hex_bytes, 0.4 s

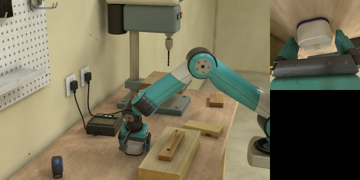R -3 708 1425, 3 91 42, -97 -7 22, 94. Camera 741, 0 32 95, 100 0 0

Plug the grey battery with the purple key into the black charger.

8638057DD8A35237AE00B
